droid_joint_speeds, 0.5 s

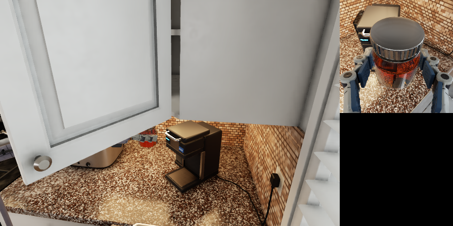R joints 7 -21 81 24 23 154, 490 -24 380, 93 4 -36, 5 -100 0, 67. Camera 173 -618 731, 54 76 -37, 82 -58 -1

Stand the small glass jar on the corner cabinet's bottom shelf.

[-0.08, 0.14, -0.76, -0.01, -0.02, 0.02, 0.46]
